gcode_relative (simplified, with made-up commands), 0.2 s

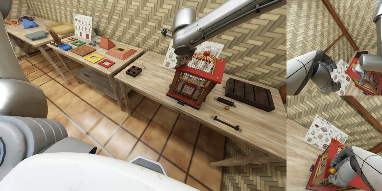R 666 -28 280, 0 -1 -100, 86 -51 1, 21, tips 15 29 134, 27 67 136, 7 65 136, -11 47 60. L 635 150 581, 22 -26 -94, -60 72 -34, 42, tips 14 -22 134, 25 -80 135, 7 -80 135, -11 -80 131. Base. Camera 130 25 584, 61 20 -77, 31 -95 0

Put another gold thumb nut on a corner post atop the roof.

T1 G91 G1 X-0.1 Y0.5 Z3.0 A-0.3 B0.4 C11.5 S27.2
T1 M100 (thumb) -0.9 -3.7 -0.2
T1 M100 (index) -0.9 4.7 -0.9
T1 M100 (middle) 0.0 4.5 -0.9
